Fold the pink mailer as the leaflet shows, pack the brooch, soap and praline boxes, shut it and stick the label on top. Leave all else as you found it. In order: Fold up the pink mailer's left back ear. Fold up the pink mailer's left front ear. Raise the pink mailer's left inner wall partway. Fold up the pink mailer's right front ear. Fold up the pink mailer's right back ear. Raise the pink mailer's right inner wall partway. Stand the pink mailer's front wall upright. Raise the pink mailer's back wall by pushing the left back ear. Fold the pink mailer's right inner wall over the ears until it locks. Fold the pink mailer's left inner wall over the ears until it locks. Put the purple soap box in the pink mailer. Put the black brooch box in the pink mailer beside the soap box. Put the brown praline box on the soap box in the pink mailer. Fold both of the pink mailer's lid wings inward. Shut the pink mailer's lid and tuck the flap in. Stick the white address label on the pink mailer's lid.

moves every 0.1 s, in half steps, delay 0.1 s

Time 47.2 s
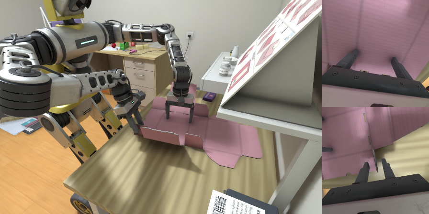C533 R480612382533594490472500404036e436541322 L521621409499600495404500528096e507538477

R504502499500500500464 L495528506
R502502499 L493528506
R501502502501502502500
R499500504502504506500
R502496499505504517500e508484506
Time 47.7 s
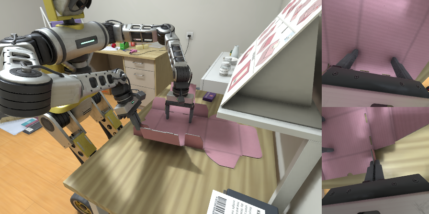C533 R480612382533594490471500404002e437541323 L521621409499600494404500528096e507538477

R510490497509502531500
R519486492513502546500
R526484490516502556500
R532486489517502558500
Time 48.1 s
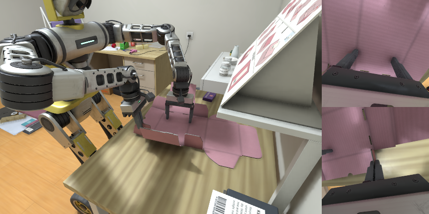C533 R483609381506600498471500404002e440538325 L521621409499600494404500528096e507538477

R536488487516502556500
R536494487515502552500
R536496489514502548500
R533500490509502539500
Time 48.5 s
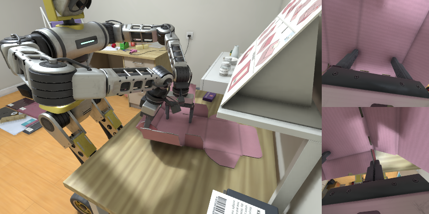C533 R489607379464593512471501404002e451543337 L521621409499600494404500528096e507538477

R526502495505502526500
R518502497503502512500
R512500499501502502528
R512482499495502489500
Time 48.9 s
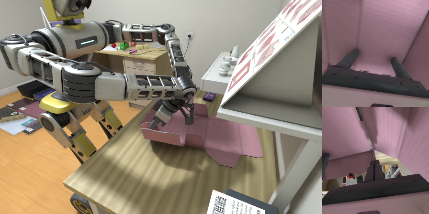C533 R492607378447583516471500404002e456546344 L521621409499600494404500527095e507538477

R512458497491502476540
R506454498492492471540e476450461
R500462506494478471500
R494480516496458472500
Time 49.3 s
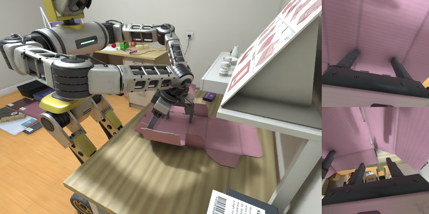C533 R493599378461592510475500403070e452537338 L521621409499600494404500527095e507538477

R486498523496440472500
R483508528496430472500
R484508530497428474500
R484508530497428474500e494484493
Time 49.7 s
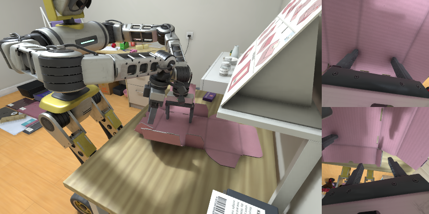C533 R490598384481598494520498402070e450534336 L521621409499600494404500527095e507538477

R484508532497426474500
R484508532497426474500
R485508534497428474500
R485508536497430474500
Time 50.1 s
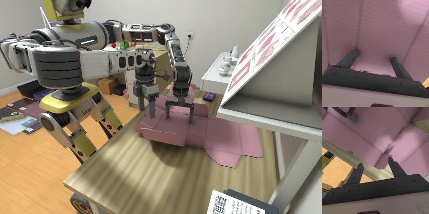C533 R486599391507599488568486428070e449532334 L521621409499600494404500527095e507538477

R485508536497432476500
R490516530498444480500e498498499
R494530523498460486500e499510498
R501542516500478492500e506522505 Le500510500
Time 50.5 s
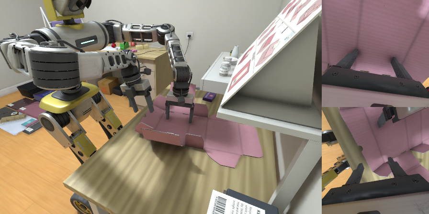C533 R483602398529596494589471465070e449533334 L521621409499600494404500527095e507538477

R505554509
R507558504500500500500
R506560505
R506540505
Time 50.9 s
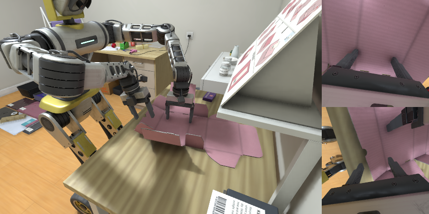C533 R484613400531595496590469471070e450540336 L521621409499600494404500527095e507538477

R502518501
hold
hold
R516492491502498499500
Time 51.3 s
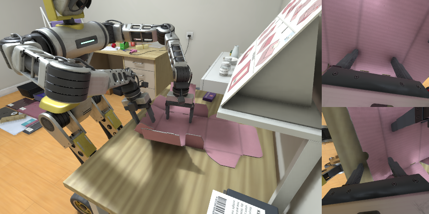C533 R484617400531595495590469471070e451542336 L521621409499600494404500527095e507538477

R532484482504496499500
R542478481504496501500
R544476485508498506500
R544480485513498515500
